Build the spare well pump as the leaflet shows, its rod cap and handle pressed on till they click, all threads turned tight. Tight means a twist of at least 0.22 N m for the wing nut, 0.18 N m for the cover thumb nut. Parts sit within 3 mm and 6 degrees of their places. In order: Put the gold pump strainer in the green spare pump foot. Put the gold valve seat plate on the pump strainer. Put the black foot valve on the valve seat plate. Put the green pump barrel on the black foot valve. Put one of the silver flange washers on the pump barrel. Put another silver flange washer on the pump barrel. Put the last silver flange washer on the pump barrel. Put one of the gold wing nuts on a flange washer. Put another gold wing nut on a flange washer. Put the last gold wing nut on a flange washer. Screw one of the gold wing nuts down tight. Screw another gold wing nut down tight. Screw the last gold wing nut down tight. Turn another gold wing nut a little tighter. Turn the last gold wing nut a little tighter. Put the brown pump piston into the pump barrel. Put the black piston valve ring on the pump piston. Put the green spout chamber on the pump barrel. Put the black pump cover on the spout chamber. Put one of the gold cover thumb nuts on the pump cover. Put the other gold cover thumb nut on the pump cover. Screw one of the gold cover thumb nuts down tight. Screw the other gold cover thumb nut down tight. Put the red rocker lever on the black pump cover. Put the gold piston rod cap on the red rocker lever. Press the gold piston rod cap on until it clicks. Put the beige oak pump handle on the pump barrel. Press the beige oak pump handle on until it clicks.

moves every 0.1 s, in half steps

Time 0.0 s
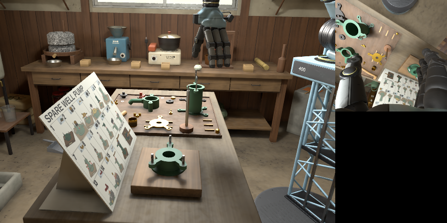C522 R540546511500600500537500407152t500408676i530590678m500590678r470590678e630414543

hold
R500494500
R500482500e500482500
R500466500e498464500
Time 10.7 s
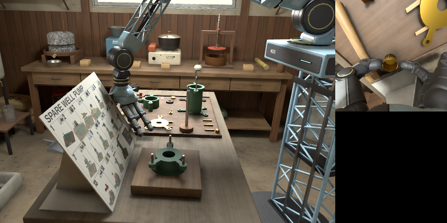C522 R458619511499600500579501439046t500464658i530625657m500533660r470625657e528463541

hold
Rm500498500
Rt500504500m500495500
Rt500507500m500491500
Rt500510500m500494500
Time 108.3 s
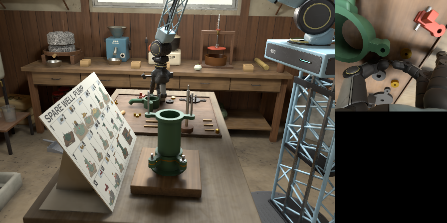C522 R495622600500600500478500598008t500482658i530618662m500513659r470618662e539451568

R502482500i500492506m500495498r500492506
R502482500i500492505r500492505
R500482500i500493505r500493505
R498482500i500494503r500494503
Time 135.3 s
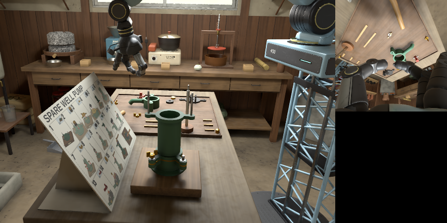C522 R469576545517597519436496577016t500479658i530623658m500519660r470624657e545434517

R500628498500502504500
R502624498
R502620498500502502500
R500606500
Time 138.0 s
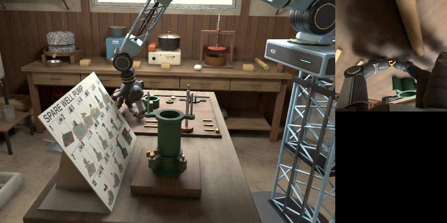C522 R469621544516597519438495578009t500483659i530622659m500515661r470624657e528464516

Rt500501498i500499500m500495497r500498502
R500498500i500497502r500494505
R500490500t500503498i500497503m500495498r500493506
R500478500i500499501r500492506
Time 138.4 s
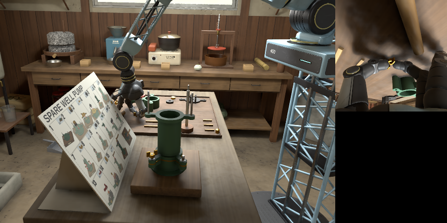C522 R469620544516597519438495578008t500483658i530616664m500514660r470619662e529464516

R500470500t500504498i500499501m500495498r500492506
R500468500t500505498i500496503m500494497r500492506
R500468500i500495504m500493497r500492505
R500476500t500505497i500495504r500492505
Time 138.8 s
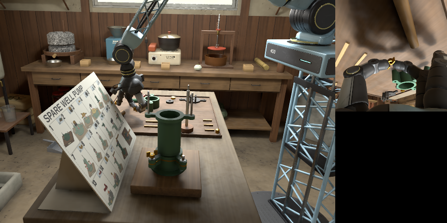C522 R469613544516597519438495578008t500483658i530613667m500514660r470609669e531459516

R500488500i500496503m500492496r500492505
Rt500505497i500497502r500492505
R500500500i500498501r500492504
hold
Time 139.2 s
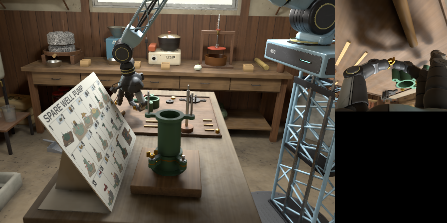C522 R469612544516597519438495578008t500483658i530608670m500514660r470599674e531458516

R500482498500498500500i500498501r500495502
R502454496500496498500i500495503
R508426483500494498500e529446497
R515410461500490500500t500504498i500496502m500495497
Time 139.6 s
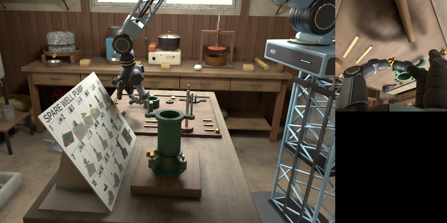C522 R470601542515597519435495576007t500483658i530604672m500514660r470596676e535451515

R523410436500486498500i500499501m500496498r500502499
R532418415502484498500i500499500m500495497
R538432402502482498500m500494497r500501500
R540444394500482496500t500505498m500493497r500499501
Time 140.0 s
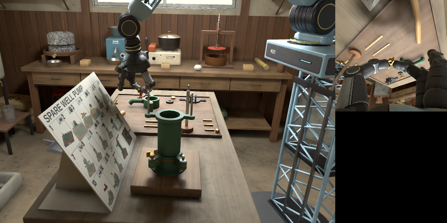C522 R477584523513597522426495567007t500483658i530602673m500514660r470597675e546436506

R543450390500480496500t500505497i500496502m500492496r500498501
R543452390500480496500i500495502r500498501
R543452390502478498500i500495502m500493496
R543452390502478498500i500496502r500499500
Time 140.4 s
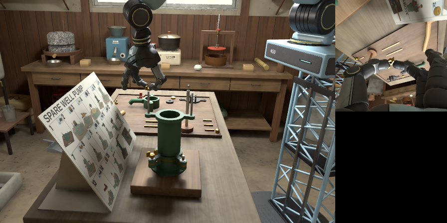C522 R487574499510596525416495554007t500483658i530597675m500514660r470595676e558427495

R543452390500478496500t500503498m500495497
R543452390500478496500i500503499m500496498r500504498
R543454390500476498500i500505497r500507497
R543452390502476498500i500506497r500507497
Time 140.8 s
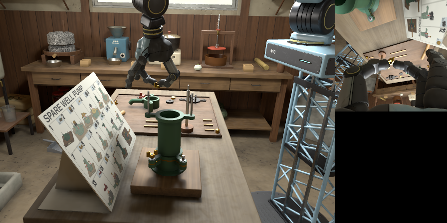C522 R496563474507596527408496538007t500483658i530599674m500514660r470600674e570420486

R543452390502476498500t500502499i500506497r500506497e539482472
R543452390502476496500i500505497r500505497
R543452392500478496500i500504498
R543452390500478498500t500503498
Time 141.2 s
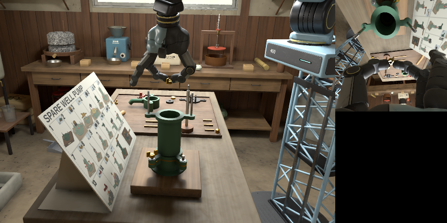C522 R505553450504596529402497521007t500483658i530606671m500514660r470605671e578417480

R543454388502476498500i500501499
R545458388502478498500r500501499
R543482390500478498500
R542516394500478498500i500499500r500499501
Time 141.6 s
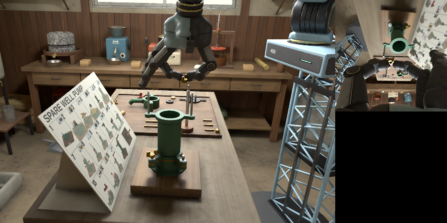C522 R514546426499595531400498504007t500483658i530606671m500514660r470606670e585417472

R534558415502480500500i500499501
R520596448502482500500i500501500r500500501
R508618479500482500500i500501500
R502626498500482500500i500498501m500495497r500498501
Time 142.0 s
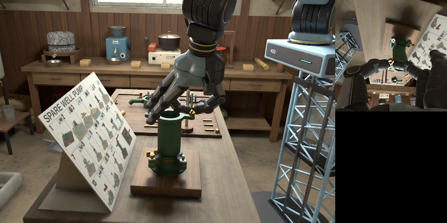C522 R518567416495595532401498489007t500483658i530606671m500514660r470606671e583428460

R497626508500484500500t500504498i500495503m500494497r500499501
R492622513498486500500i500494503m500493497r500497501
R488604521498490500500t500505497i500494503m500493496r500497501
R483576526i500495502m500492496
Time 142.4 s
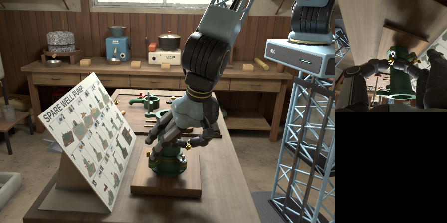C522 R516592418493594532402499480007t500483658i530599674m500514660r470602673e577441453

R485546522i500495502r500495502
R492522513r500494503
R497508506m500493496r500494503
Rt500503498i500501500m500496498r500498501
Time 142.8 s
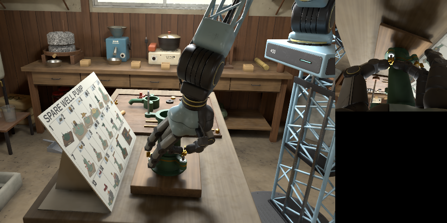C522 R515596421492595532402499481007t500483658i530596676m500514660r470596676e574444452

Ri500505498r500504498
Ri500507497r500507496
Ri500507496r500508496
Ri500506497r500506497
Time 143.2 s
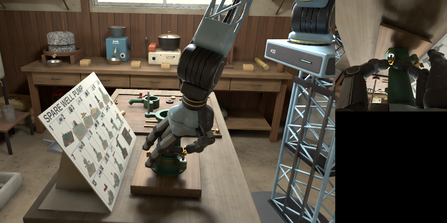C522 R514596421492595532402498481007t500483658i530603672m500514660r470603672e574444452

hold
R500502500i500503498r500502498
R500504500
R500506500
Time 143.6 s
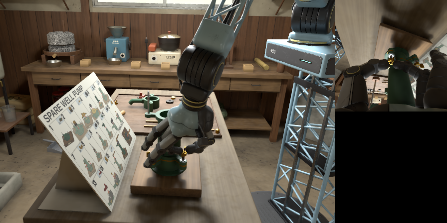C522 R514597421492595532402499481007t500483658i530606670m500514660r470605670e574445452

R498506502
R498506504
R499506506
R500506504
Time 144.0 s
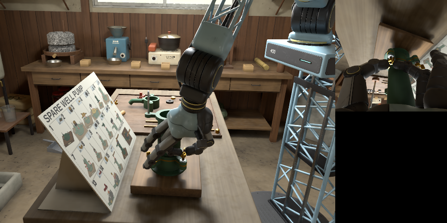C522 R514598421492595532402499481007t500483658i530607670m500514660r470606670e573445452

R500506500
R500508500
R502510500i500499501r500500501
R502508500i500497502m500495497r500497502
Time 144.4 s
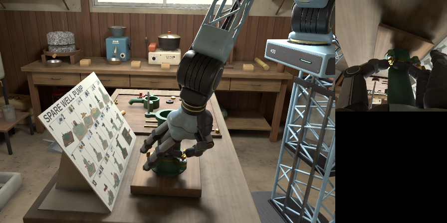C522 R514600421492595532402498481007t500483658i530606670m500514660r470609669e573446451

Rt500504498i500494503m500494497r500494504
R500502500i500493504m500493496r500492505
R500502500500498498500t500505497i500493504r500492505
Ri500494503m500492496
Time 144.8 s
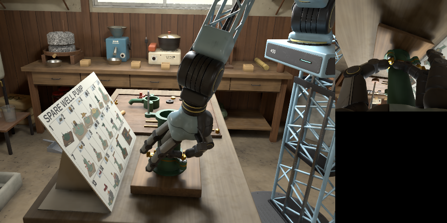C522 R514600421491595532402498481007t500483658i530599675m500514660r470608669e573447451

Rt500503499i500499500m500496498r500496502
Rt500500501i500504498m500499500r500500499
Rt500499500m500501500r500501500
Rr500500501
